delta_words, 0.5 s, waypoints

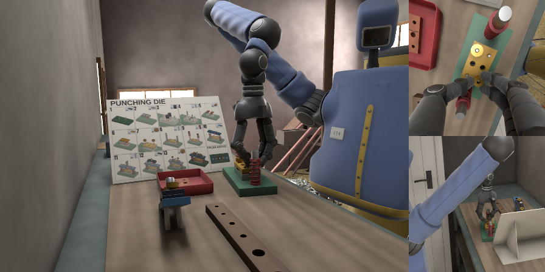R 133 190 776, 1 100 0, 89 0 45, 10, tips 0 -17 175, 15 16 177, -15 16 177. Camera 281, 0 15 99, 100 3 0

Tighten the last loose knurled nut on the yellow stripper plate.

R up 1 away 3 cw 56 close 10t500524488i500480492m500480493
